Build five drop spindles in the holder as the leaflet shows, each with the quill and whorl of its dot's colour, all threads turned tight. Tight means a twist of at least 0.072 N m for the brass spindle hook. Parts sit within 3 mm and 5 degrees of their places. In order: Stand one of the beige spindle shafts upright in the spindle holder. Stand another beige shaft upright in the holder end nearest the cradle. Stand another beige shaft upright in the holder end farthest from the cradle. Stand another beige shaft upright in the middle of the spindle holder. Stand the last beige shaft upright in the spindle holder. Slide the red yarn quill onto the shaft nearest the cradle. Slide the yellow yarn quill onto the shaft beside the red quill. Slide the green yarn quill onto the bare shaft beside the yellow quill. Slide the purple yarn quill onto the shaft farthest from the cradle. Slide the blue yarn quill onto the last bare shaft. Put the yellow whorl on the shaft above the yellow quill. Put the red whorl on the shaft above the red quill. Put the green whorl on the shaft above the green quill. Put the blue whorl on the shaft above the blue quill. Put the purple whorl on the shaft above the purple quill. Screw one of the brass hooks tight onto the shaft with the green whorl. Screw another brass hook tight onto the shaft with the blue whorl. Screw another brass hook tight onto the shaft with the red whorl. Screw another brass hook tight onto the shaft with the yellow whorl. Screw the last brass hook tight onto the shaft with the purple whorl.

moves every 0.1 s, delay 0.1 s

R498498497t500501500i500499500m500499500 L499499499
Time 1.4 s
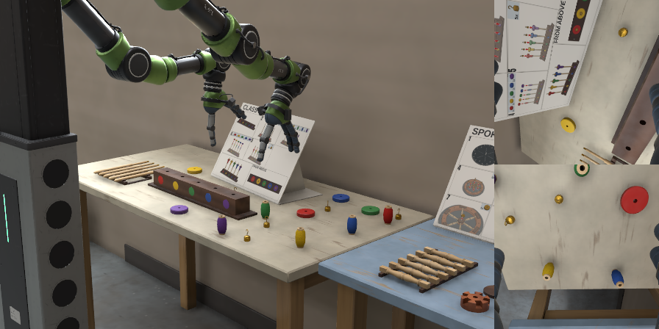C515 R525625757500600500569500572126t500425646i512574647m488574647e495540699 L485622824533588535439548436126t500575645i512426647m488426647e418560753

R496502498501502499500t500509500i500491500m500491500
R492509500503505498500t500512500i500488500m500488500
R487518503506510496500t500511500i500489500m500489500
R481524505508514496500t500510499i500490499m500490499
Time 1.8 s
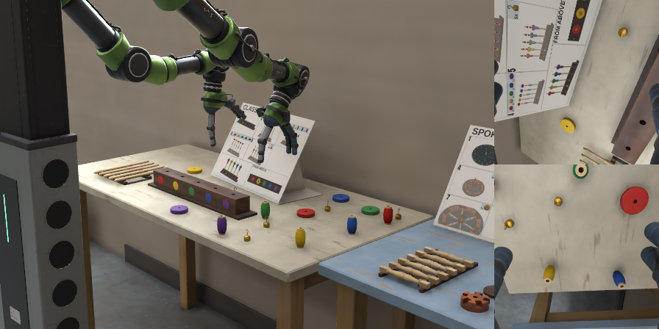C515 R524627757501600502571498570112t500435646i512564647m488564647e494542698 L485622824533588534439548436126t500575645i512426647m488426647e418559753

R476526505508518496500t500511500i500489500m500489500
R472525504507520497500t500511500i500489500m500489500
R470521503506522498500t500512500i500488500m500488500
R468518503505522500500t500511500i500489500m500489500
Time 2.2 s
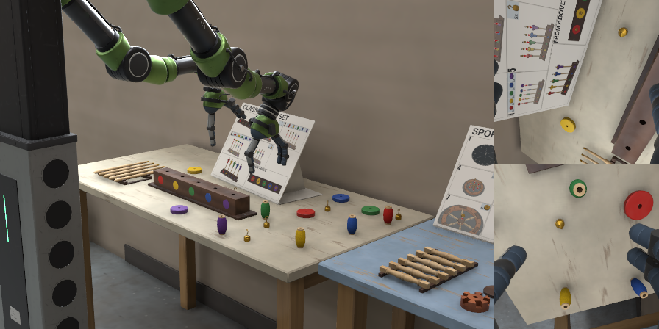C515 R516636760507599509584489553087t500447646i512551647m488551647e487554691 L485622824533588535439548436126t500575645i512426647m488426647e418559753

R468514501503523502500t500511500i500489500m500489500
R467511501502523503500t500511500i500488500m500488500
R467509500501523504500t500512500i500488500m500488500
R467507499501522504500t500512500i500488500m500488500
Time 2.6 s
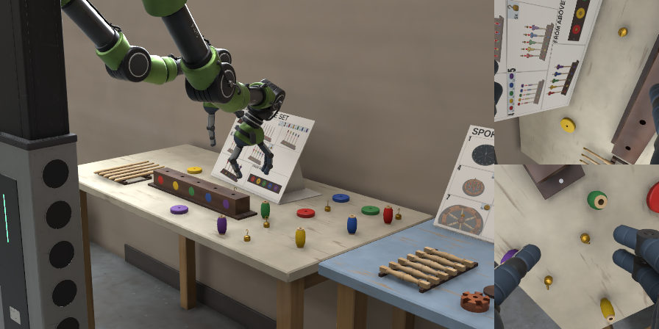C515 R505641761508599510596489527060t500461646i512538647m488538647e481563685 L485622824533588535439548436126t500575645i512426647m488426647e418559753

R467506499501522504500t500512500i500488500m500488500
R467506499500522503500t500513500i500488500m500488500
R467506499500523503500t500512500i500488500m500488500
R467506499500522503500t500504499i500497499m500497499
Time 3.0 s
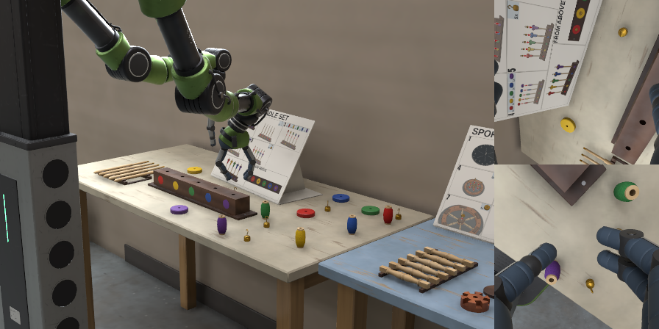C515 R494644761507599508600493500031t500476646i512524647m488524647e475569678 L485622824533588535439548436126t500575645i512426647m488426647e418559753

R467505499500523504500t500504500i500496500m500496500
R467505499500522504500t500503499i500498499m500498499
R467505499499523503500t500507498i500495499m500495499
R467505499499522503500t500501500i500499500m500499500
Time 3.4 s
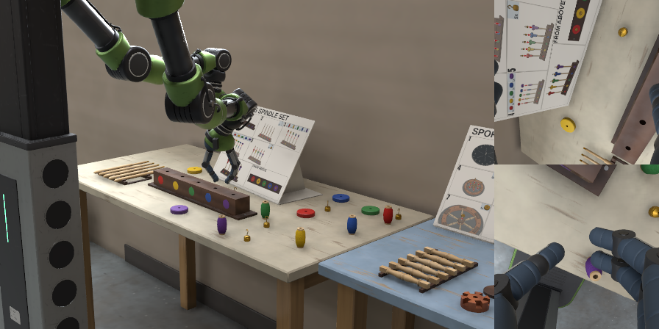C515 R482646760505600506596497473021t500481645i512519646m488519646e469573673 L485622824533588535439548436126t500575645i512426647m488426647e418559753

R467505499499523503500t500503499i500497499m500497499
R468505499499522503500t500498501i500501501m500501501
R468505499499522503500t500502500i500498500m500498500
R468505499498522502500t500505498i500496499m500496499
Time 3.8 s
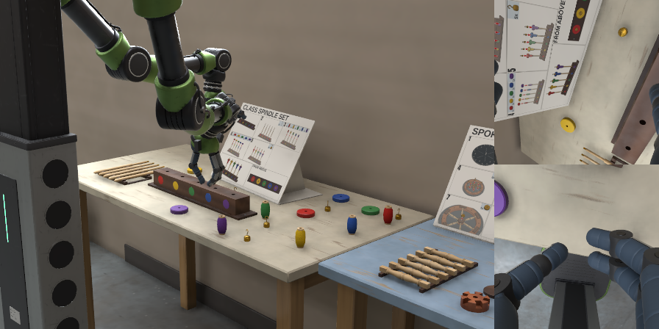C515 R471648760503600503586499448017t500483645i512517646m488517646e464576667 L485622824533588535439548436126t500575645i512426647m488426647e418559753

R471504499499520502500t500499500i500499500m500499500
R474504499499518502500t500497501
R481503499499513501500i500502501m500502501
R487501499499509501500
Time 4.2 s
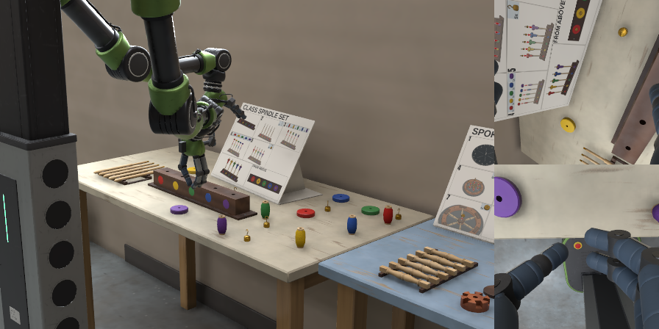C515 R461650760500600500571500429016t500483645i512516646m488516646e460578664 L485622824533588535439548436126t500575645i512426647m488426647e418559753

R492501499500505500500
hold
R498500498500501500500
R500499499
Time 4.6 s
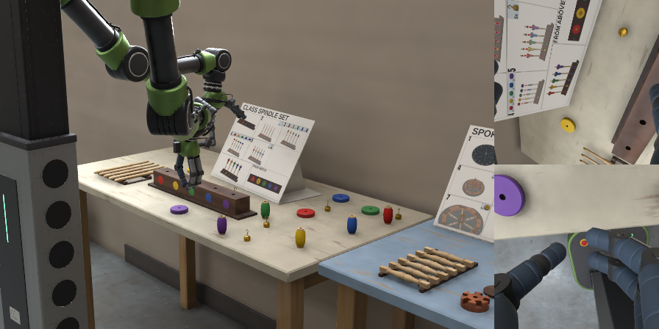C515 R458650760500600500566500425017t500482645i512517647m488517647e458579663 L485622824533588534439548436126t500575645i512426647m488426647e418559753

hold
hold
B501502500
B503507500
B506515500
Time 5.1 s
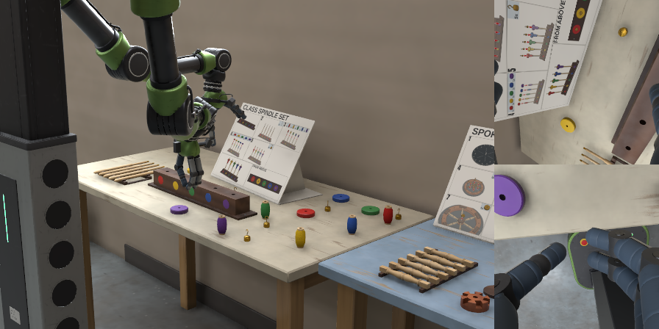C515 R458650761500600500566500425017t500482645i512517647m488517647e458578663 L485622825533588535439548436126t500575645i512426647m488426647e418559753

B509523500
B513531500
B516538500
R498500501 B518544500
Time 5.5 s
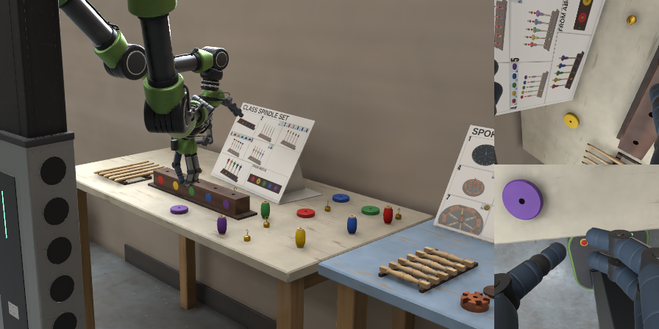C515 R455650768500600500566500425017t500482645i512517647m488517647e454578672 L482622832533588535439548437126t500575645i512426647m488426647e414559762

B520549499
B522554499
B524559500
L499499499 B525562500
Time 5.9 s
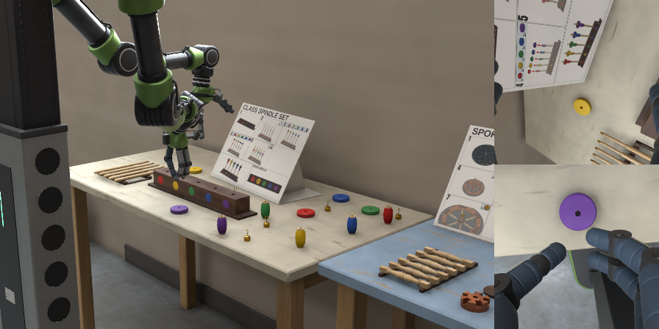C515 R446650789500600500566500425017t500482645i512517647m488517647e445579691 L473622853533588535439548437126t500575645i512426647m488426647e405559782

B526565500
B527567500
B528568500
B528567499
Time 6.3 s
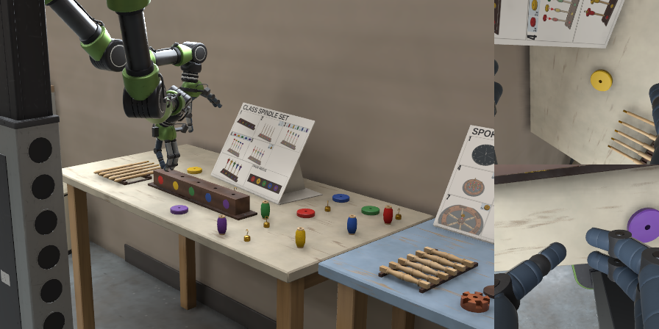C515 R434650815500600500566500425017t500482645i512517647m488517647e433579718 L461622879533588535439548436126t500575645i512426647m488426647e393559809

B527566499
B526565500
B525562500
B524558500
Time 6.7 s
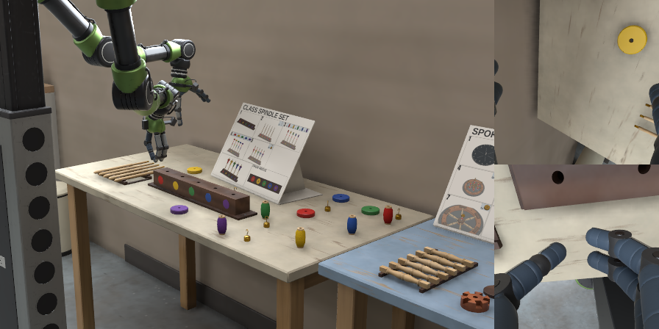C515 R421650843500600499566500425017t500482645i512517647m488517647e421579745 L449622907533588534439548437126t500575645i512426647m488426647e381559836

B522553500
B520549500
B518543499
B515536499
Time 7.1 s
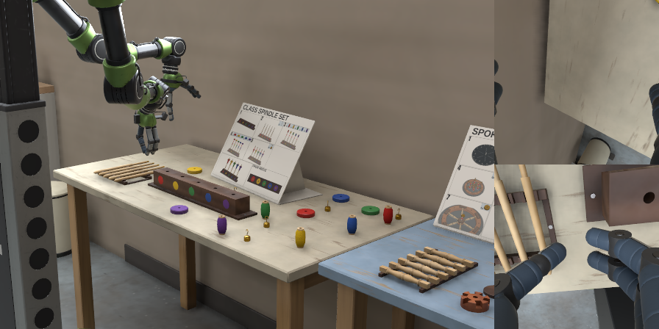C515 R411650866500600499566499425017t500482645i512517647m488517647e411579768 L438622930533588534439548436126t500575645i512426647m488426647e371559859

B512529500
B509522500
B506515500
hold
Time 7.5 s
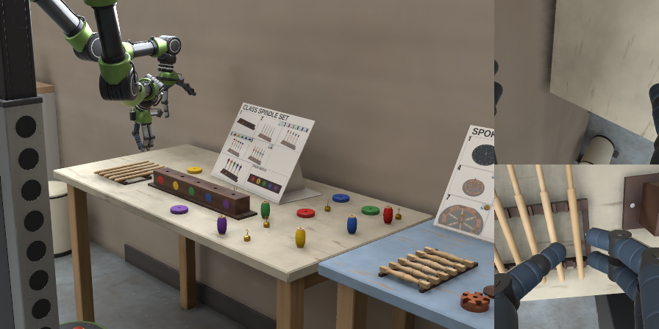C515 R406650879500600499566499425017t500482645i512517647m488517647e405579781 L433622943533588534439548437126t500575645i512426647m488426647e365559871

hold
hold
hold
hold
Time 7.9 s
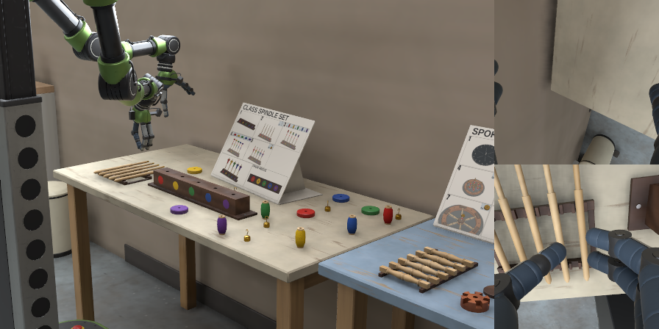C515 R405650880500600500566500425017t500482645i512517647m488517647e405579782 L432622944533588534439548437126t500575645i512426647m488426647e365559873

hold
hold
hold
hold
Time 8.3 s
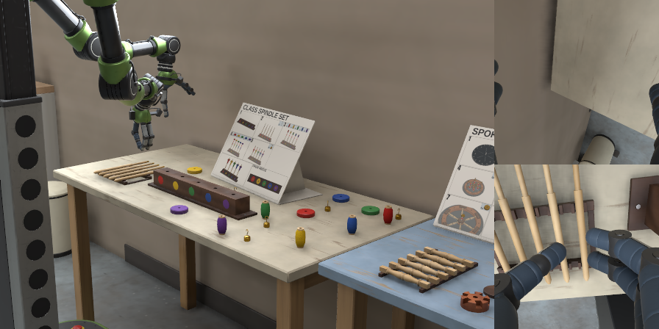C515 R405650880500600500566500425017t500482645i512517647m488517647e405579782 L432622944533588534439548437126t500575645i512426647m488426647e365559873

hold
R500500498 L500500498
R500507499e501507502 L500506499e502505502
R500516500e501516502 L499515499e502514502
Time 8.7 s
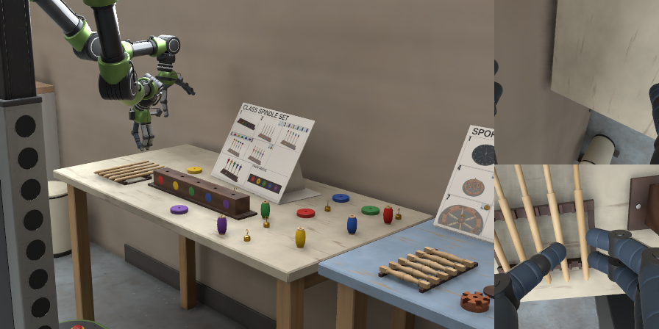C515 R405650880500600500566500425017t500482645i512517647m488517647e405579782 L432622944533588534439548437126t500575645i512426647m488426647e365559873

R500524499e501523502 L499524499e501522502
R500526499e501525502 L499527499e501524501
R500524499e500525501 L500524499e501524501
R500516499e500519501 L500515498e501518501
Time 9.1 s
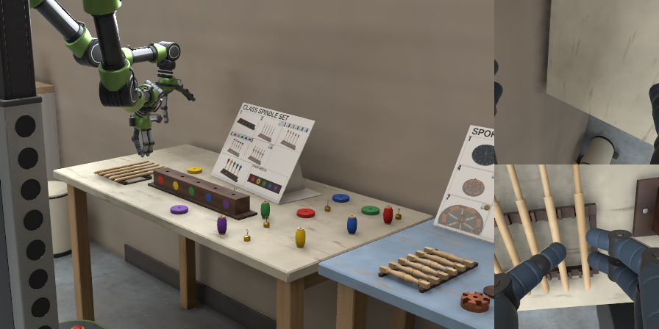C515 R405658880500600499566500425017t500482645i512517647m488517647e405585783 L432629944533588534439548437126t500575645i512426647m488426647e365566873

hold
hold
hold
hold
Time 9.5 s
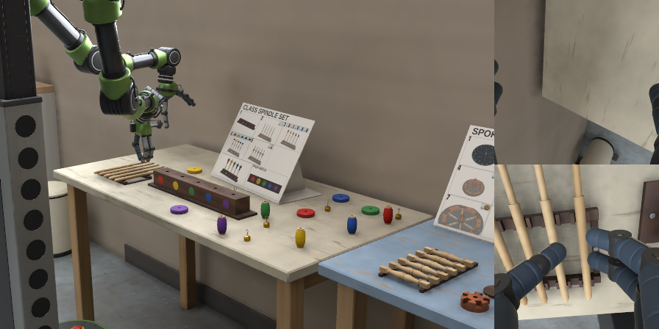C515 R405662880500600500566500425017t500482645i512517647m488517647e405590782 L432633944533588534439548437126t500575645i512426647m488426647e365571873

hold
hold
R496510492500499500500
R492520487
R491531485500498500500
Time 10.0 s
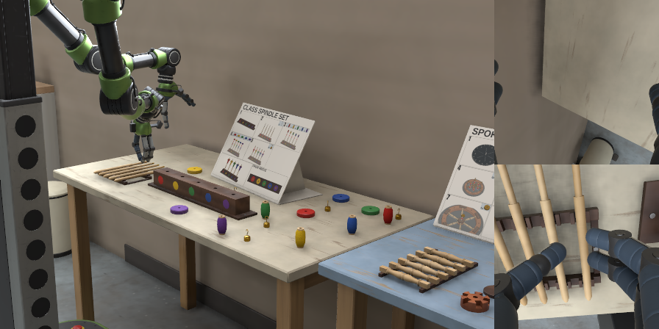C515 R405662880500600500566500425017t500482645i512517647m488517647e405590782 L432634944533588534439548437126t500575645i512426647m488426647e365571873

R493533489
R497529494
R499521497501500500500
R500511499
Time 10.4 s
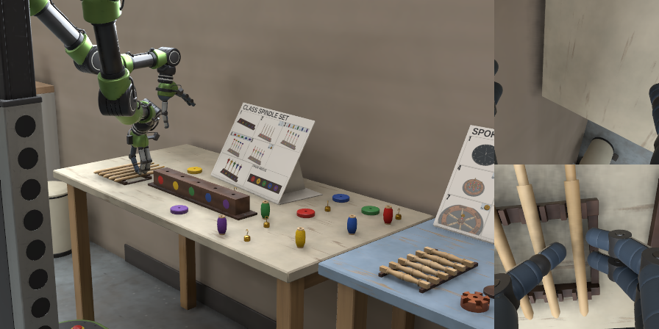C515 R403673876500600499567499426017t500482645i512517647m488517647e404590781 L432633944533588534439548437126t500575645i512426647m488426647e365571873

hold
hold
Rt500504500i500496500m500496500
Rt500505500i500495500m500495500
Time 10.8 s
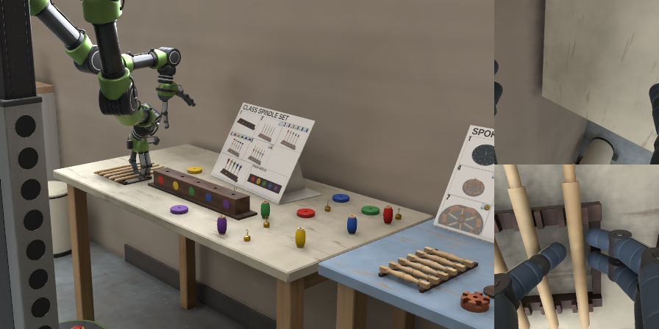C515 R403676876500600500567500426017t500482645i512517647m488517647e404590782 L432633944533588534439548437126t500575645i512426647m488426647e365571873

Rt500505500i500495500m500495500
Rt500505500i500495500m500495500
Rt500501500i500499500m500499500
Rt500503499i500497499m500497499
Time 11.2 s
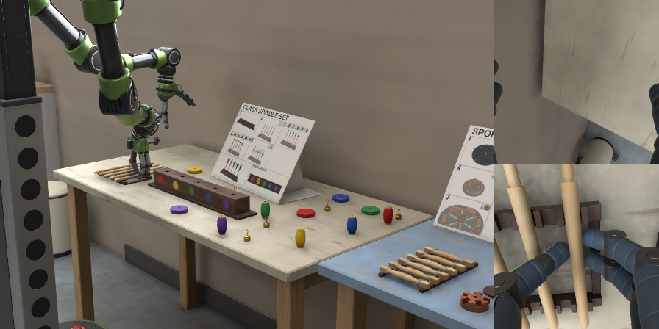C515 R403676876500600500567500426009t500486646i512513647m488513647e404590782 L432633944533588534439548437126t500575645i512426647m488426647e365571873

Rt500507497i500495498m500495498
Rt500509496i500493497m500493497
hold
Rt500509497i500492497m500492497
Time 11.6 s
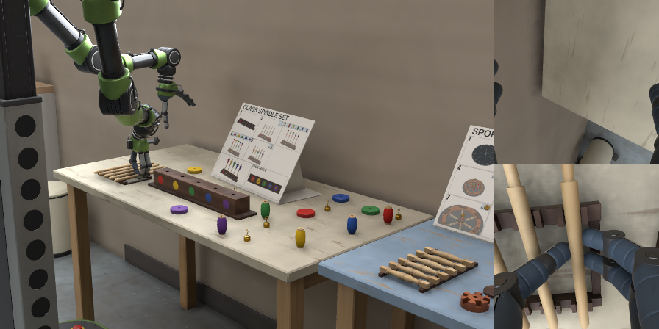C515 R403676876500600500567500426008t500487645i512512647m488512647e404590782 L432633944533588534439548437126t500575645i512426647m488426647e365571873

Rt500508497
hold
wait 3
R499499498
hold
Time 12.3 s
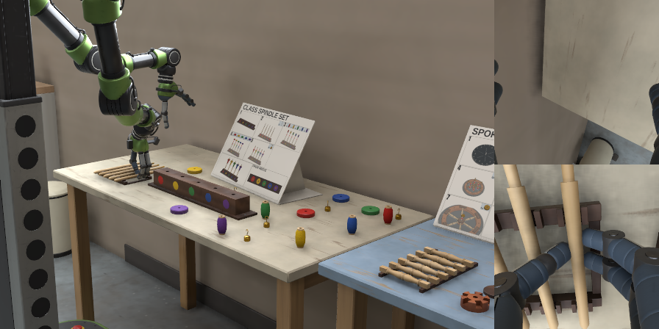C515 R403676876500600500567500426007t500488645i512512647m488512647e404590782 L432633944533588534439548437126t500575645i512426647m488426647e365571873

hold
hold
R500485499 L495502496498496500500t500496500i500504500m500504500
R502472497501500499500 L490504492495492499500t500488500i500512500m500512500
R507458492505500495500 L483508487492488499500t500488500i500512500m500512500
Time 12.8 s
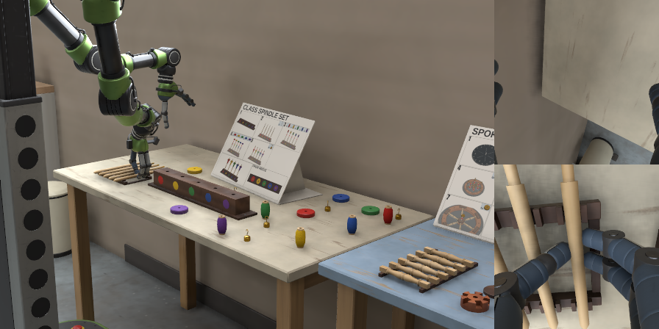C515 R402675875500600500567500426007t500488645i512512647m488512647e404590781 L432634944533588534440547436126t500574646i512427647m488427647e365571873

R512456484510499491500 L479509483491484498500t500489500i500511500m500511500
R516459479514499487500 L476511481490482498500t500489500i500511500m500511500
R519466476516499485500 L475511480489480498500t500489500i500511500m500511500
R520472475517499483500 L476512480489480499500t500489500i500511500m500511500
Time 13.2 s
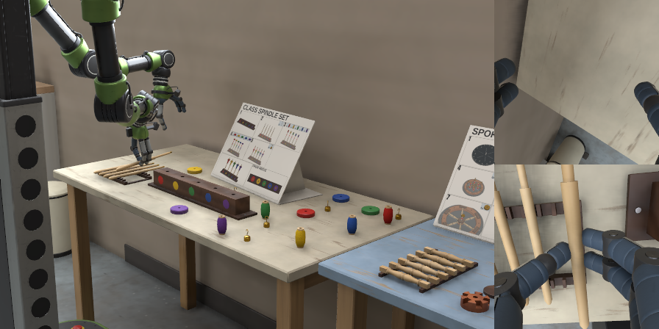C515 R406661872509599510568502427007t500488645i512512647m488512647e402594768 L426637939529591531453541422101t500560646i512442647m488442647e360575871

R521476476517499483500 L476512480489480499500t500489500i500511500m500511500
R521478476517499483500 L476512481490480500500t500489500i500511500m500511500
R521480476517499483500 L475512482490480500500t500489500i500511500m500511500
R520481475517499483500 L475511481490480500500t500489500i500512500m500512500
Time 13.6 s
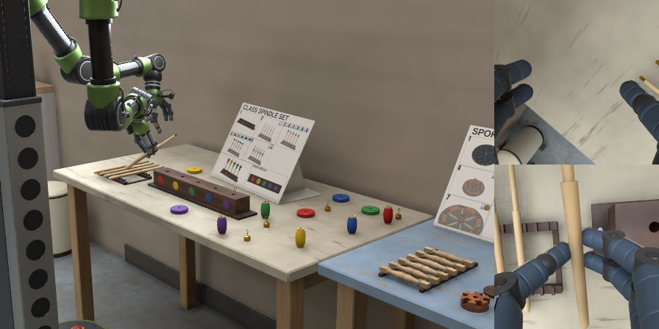C515 R414652865527592530569503428007t500488645i512512647m488512647e400596749 L417641932524594525475531408074t500546646i512455647m488455647e354580867

R520482476517499483500 L475511481490479500500t500489500i500512500m500512500
R520483476517499483500 L475511480491479501500t500488500i500512500m500512500
R521484476517499483500 L475511481491479501500t500488500i500512500m500512500
R520484477517499483500 L475510481491479502500t500487500i500513500m500513500
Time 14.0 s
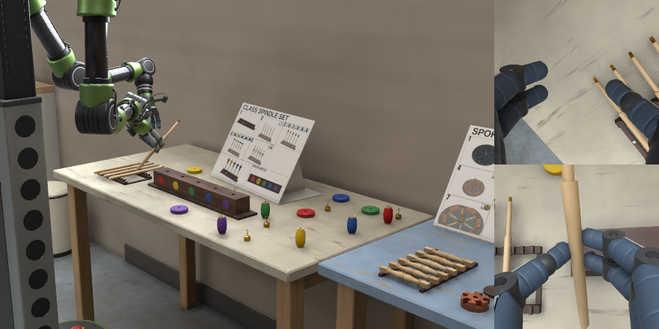C515 R422645857543577548571504430007t500488645i512512647m488512647e398594733 L409646926518597519499519402047t500533646i512469647m488469647e347584863

R520485477517500483500 L475510481492479502500t500497499i500502499m500502499
R518486479516500484500 L476509482493481502500t500494498i500505499m500505499
R517488480515500484500 L477509483493482502500t500497500i500502500m500502500
R515489483513500485500 L479508485494484502500t500495499i500504499m500504499
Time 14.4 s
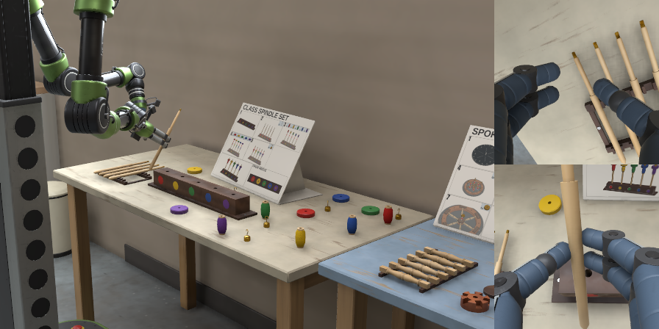C515 R429640850555556562572504431007t500488645i512512647m488512647e394590720 L400650919511599513523510403029t500523645i512477646m488477646e341588857

R513491485512500487500 L481508486495485502500t500494499i500505499m500505499
R511493486510500488500 L483507488496486502500t500501500i500501500m500501500
R510494487510501488500 L484507487496487502500t500498500i500501500m500501500
R510494488510501488500 L483508487496486502500t500502501i500498501m500498501
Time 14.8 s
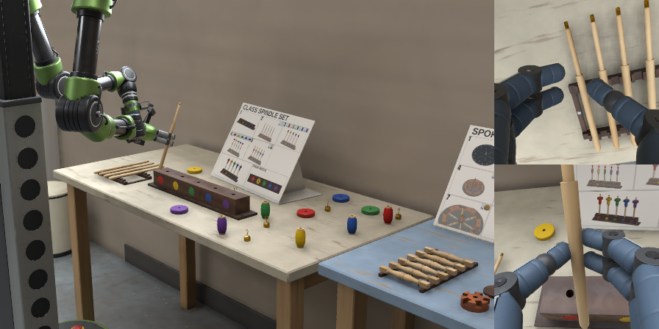C515 R434636844562537569573503432007t500488645i512512647m488512647e391588715 L393652914507599508541504409019t500518644i512482646m488482646e336591852

R510495488511501487500 L482509487495485503500t500498500i500501500m500501500
R511495488512501487500 L481510486495485503500t500495498i500504499m500504499
R511497487513501486500 L481513487496485503500t500501500i500500501m500500501
R511500488512501487500 L483516488497487503500t500498500i500502500m500502500
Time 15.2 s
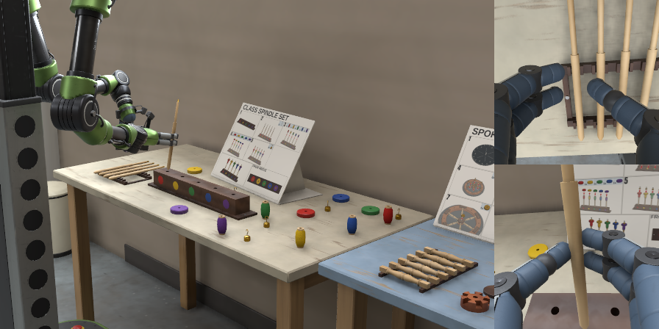C515 R437634841567519572573501432007t500488645i512512647m488512647e388587714 L387656909503600503556501417018t500517645i512482646m488482646e333593848

R508504491509501489500 L488517491498490502500t500502501i500499500m500499500
R505506494506501493500 L493514494t500497500i500503499m500503499
L497508497t500502501i500500501m500500501
R501502498 Li500500501m500500501
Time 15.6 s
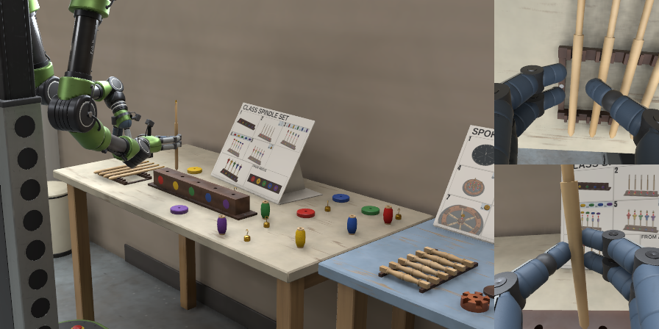C515 R441635837569501572572500431007t500488645i512512647m488512647e386588718 L383661906500600500566500425016t500517645i512483646m488483646e330594844

Lt500502501
L500499499500500500500
hold
hold
hold
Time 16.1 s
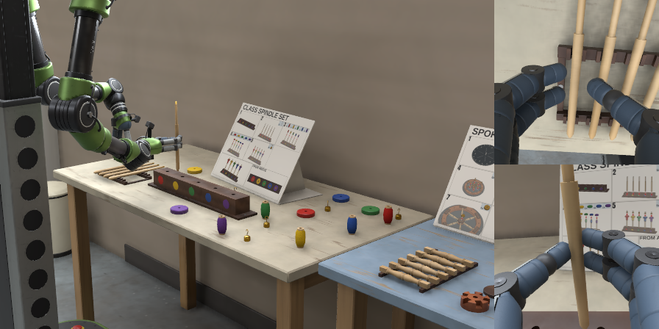C515 R441636837569500572572500431007t500488645i512512647m488512647e386589718 L382662906500600500566500425018t500518646i512483647m488483647e330594844

hold
L499499499
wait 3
R507505493501500499500 L494509494500499500500
R513512488501501498500 L488519490
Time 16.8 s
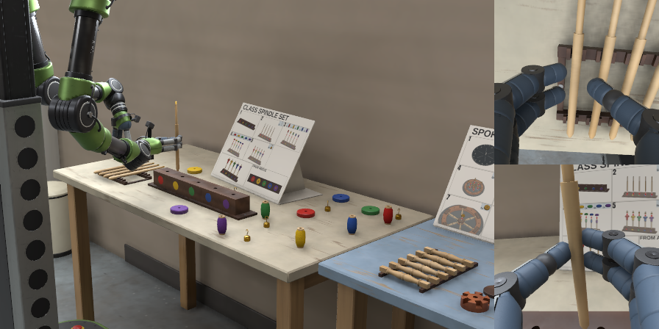C515 R441636837569500572572500431007t500488645i512512647m488512647e386589718 L382662906500600500566500425018t500518646i512483647m488483647e330594844

R513517488 L487529489
R506519493 L490532492
R502525497 L495528496
R500532499 L497521498t500495500i500505500m500505500
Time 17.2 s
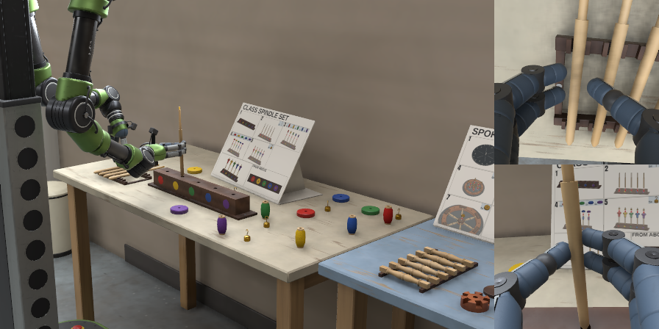C515 R445641834570498572572500430007t500488645i512512647m488512647e383590722 L379670903500600500567500426018t500518646i512483647m488483647e328594842

R500532499 L499511499t500494500i500506500m500506500
R499526499 Lt500494500i500506500m500506500
R499515499 Lt500494500i500506500m500506500
Lt500498499i500502499m500502499
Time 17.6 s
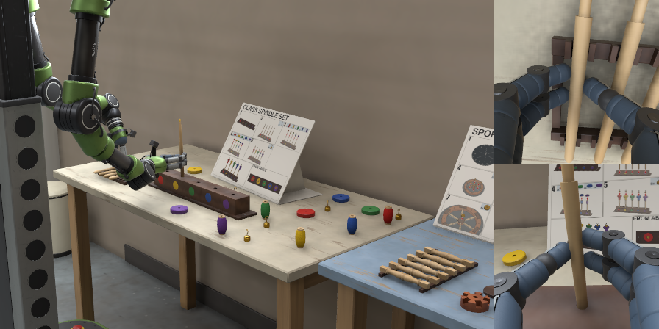C515 R445651834570498572572500430007t500488645i512512647m488512647e387592728 L378676902500600500567500426009t500514646i512487647m488487647e329594843

Lt500495497i500504498m500504498
Lt500491496i500507497m500507497
Lt500490496i500507497m500507497
Rt500506498i500494498m500494498 L500498500i500508497
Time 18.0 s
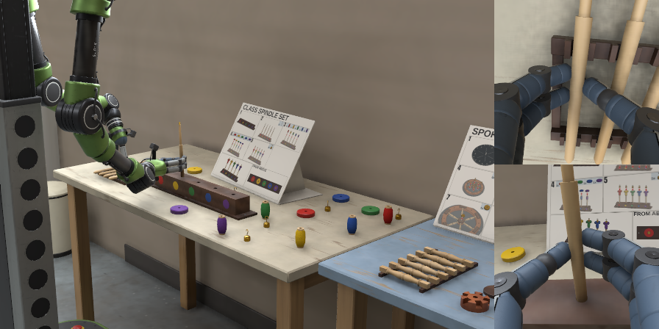C515 R445653834570498572572500430007t500488645i512512647m488512647e388592729 L378676902500600500567500426007t500513645i512488647m488488647e329594842

Rt500502499i500498499m500498499 L500487500m500508497
Rt500499500i500501500m500501500 L498473501501500499500
Rt500498500i500502500m500502500 L491462505503500495500
Rt500497500i500503500m500503500 L484459511507501489500
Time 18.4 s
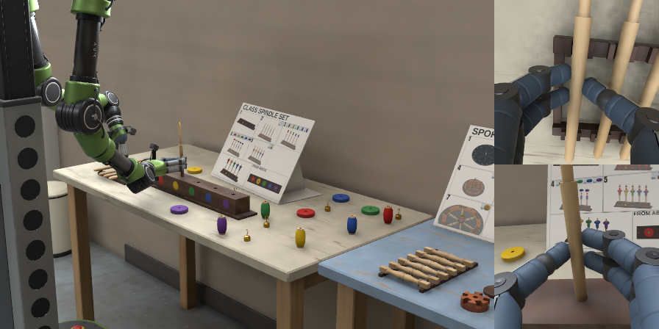C515 R445653834570498572572500430009t500487645i512512647m488512647e387592729 L378672903500600500567500426007t500512645i512488647m488488647e328594842

Rt500496500i500504500m500504500 L477466516510502485500
R498499497t500493500i500507500m500507500 L473475519512502482500
R490499490 L472482521512502481500
R481499482499500501500 L472486521513502481500
